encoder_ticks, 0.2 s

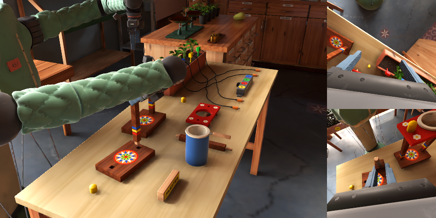R joints 96 50 -96 100 -40 96 -98, 672 -198 226, -64 37 -68, 50 86 -1, 21. L joints 98 68 -81 128 102 -101 61, 580 324 280, 0 0 -100, 0 100 0, 110. Torso joints 604. Base. Camera 872 -1167 697, -9 88 -46, 99 10 -1
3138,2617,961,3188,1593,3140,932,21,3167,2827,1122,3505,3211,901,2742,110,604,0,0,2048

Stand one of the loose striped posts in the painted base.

3126,2611,961,3179,1588,3138,923,0,3167,2828,1122,3506,3212,902,2742,110,604,0,0,2048
